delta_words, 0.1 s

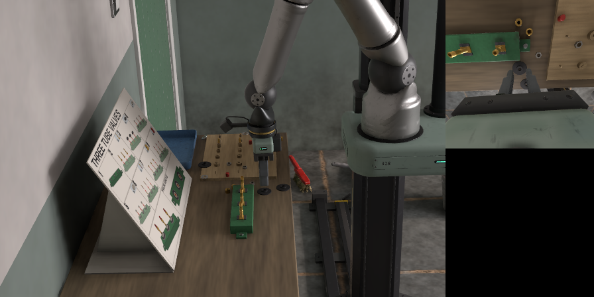R 52 853 1646, 0 100 0, 0 0 100, 25. Base. Camera 893, -2 42 91, 100 6 0

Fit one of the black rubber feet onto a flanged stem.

R down 3 tipaway 0 B500500500
